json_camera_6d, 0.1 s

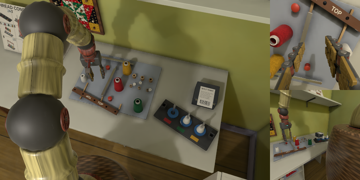R -201 -76 1169, 5 49 87, -100 5 2, 46. Base. Camera 1931, -4 -49 -87
{"arm": {"position": [-0.201, -0.076, 1.169], "rotation": [0.035, 0.872, -0.489, -0.998, 0.054, 0.024], "gripper": 0.046}, "base": [0.000, 0.000, 0.000]}

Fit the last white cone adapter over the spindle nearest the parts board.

{"arm": {"position": [-0.249, -0.093, 1.188], "rotation": [0.105, 0.869, -0.484, -0.994, 0.113, -0.013], "gripper": 0.046}, "base": [0.000, 0.000, 0.000]}
